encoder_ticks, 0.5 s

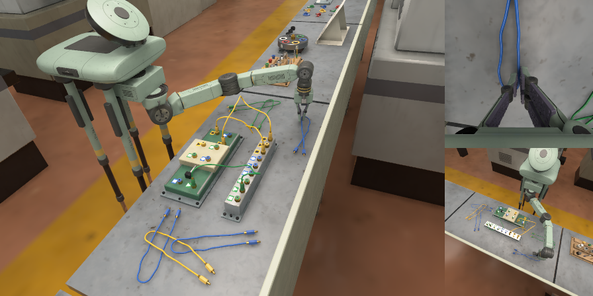R joints -50 95 77 44 95 102 82, 828 326 33, 0 0 -100, -97 -25 0, 4. Torso joints 593. Base. Camera 1076 -946 893, -38 68 -63, 90 42 -9
1479,3133,2928,2544,3132,3214,2980,4,593,0,0,2048

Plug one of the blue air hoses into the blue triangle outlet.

1474,3124,2932,2548,3135,3206,2982,42,593,0,0,2048
